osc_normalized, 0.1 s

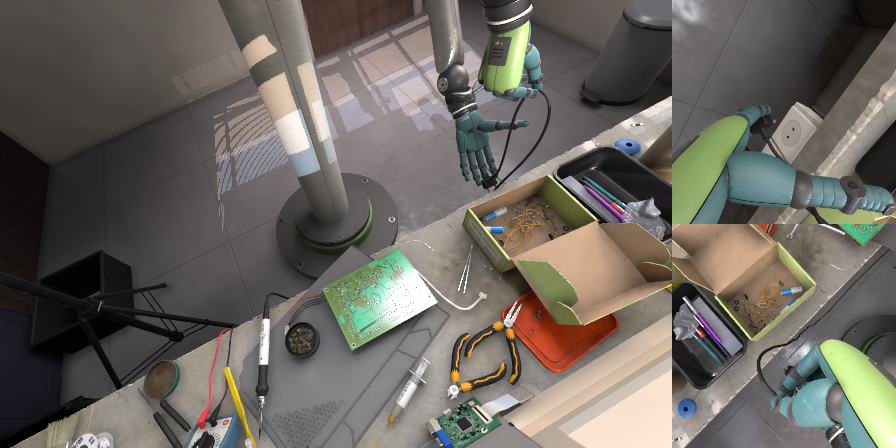R 502 200 758, 33 65 -68, 7 -74 -67, 0, tips 16 43 124, 17 52 126, 7 45 63, -10 43 56, -22 42 51. L 482 207 554, 85 -53 -1, -11 -20 97, 96, tips 86 14 98, 25 -138 102, 4 -154 101, -22 -131 110, -46 -109 96. Camera 651 -344 1150, -48 25 -84, 68 71 -18

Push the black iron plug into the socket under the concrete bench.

[0.002, 0.003, 0.003, 0.000, 0.000, 0.000, 1.00, 0.000, 0.000, 0.000, 0.000, 0.000, 0.000, 0.000, 0.000, 0.000, 0.000, 0.000, 0.000, 0.000, 0.000, 0.000, -0.002, 0.000, 0.001, 0.005, 0.000, -0.004, -1.00, 0.000, 0.000, 0.000, 0.000, 0.000, 0.000, 0.000, 0.000, 0.000, 0.000, 0.000, 0.000, 0.000, 0.000, 0.000]
